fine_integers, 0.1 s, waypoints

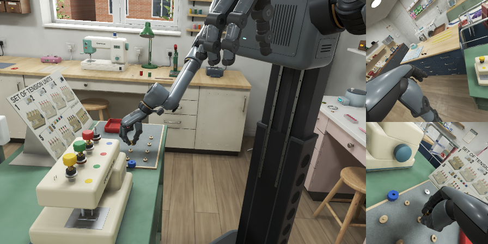R 371 -387 63, 0 0 -100, 93 -37 1, 4, tips 17 36 123, 24 56 124, 6 58 124, -13 42 59. L 548 258 542, 0 0 -100, -100 0 0, 96, tips 17 13 122, 29 -106 123, 6 -107 125, -18 -107 121. Camera 858 515 597, -59 -70 -40, -78 62 6
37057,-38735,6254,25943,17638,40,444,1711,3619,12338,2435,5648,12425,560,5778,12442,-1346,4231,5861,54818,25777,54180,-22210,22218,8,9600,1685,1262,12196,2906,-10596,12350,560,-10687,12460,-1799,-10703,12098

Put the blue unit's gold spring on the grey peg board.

37084,-38717,5177,25939,17638,1,0,1765,4095,12214,2439,5440,12383,560,5649,12356,-1336,4235,5853,54856,25854,54184,-22179,22253,8,9600,1683,1262,12196,2906,-10596,12350,560,-10687,12460,-1799,-10704,12098
